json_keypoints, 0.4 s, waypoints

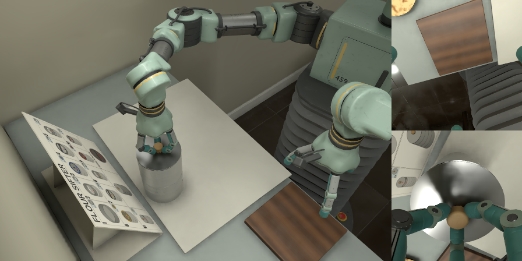R 580 -335 1076, 0 0 -100, -98 22 1, 19, tips 0 -17 146, 16 9 145, -15 9 146. L 449 52 1140, 0 0 -100, 0 -100 0, 142, tips 0 82 147, 71 -41 147, -71 -41 147. Base. Camera 942 74 1795, -50 -39 -77, -62 78 1
{"right": {"points": [580.5, -335.9, 1195.6, 599.2, -339.8, 1075.5, 560.8, -331.1, 1075.7], "thumb": [0.0, -17.0, 145.5], "index": [16.0, 9.5, 145.4], "middle": [-15.1, 9.1, 145.8]}, "left": {"points": [449.4, 52.4, 1259.8, 449.3, -28.6, 1139.8, 448.8, 133.5, 1139.9], "thumb": [0.0, 82.0, 146.6], "index": [71.1, -41.0, 146.5], "middle": [-71.1, -41.0, 146.5]}, "base": [0.0, 0.0, 0.000]}

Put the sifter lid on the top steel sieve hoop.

{"right": {"points": [579.8, -336.1, 1191.5, 591.4, -338.4, 1071.4, 567.4, -333.0, 1071.5], "thumb": [0.0, -14.5, 144.5], "index": [11.5, 7.5, 143.9], "middle": [-10.5, 7.6, 144.3]}, "left": {"points": [449.4, 52.1, 1260.1, 449.3, -28.7, 1140.0, 448.9, 133.4, 1140.3]}, "base": [0.0, 0.2, 0.000]}
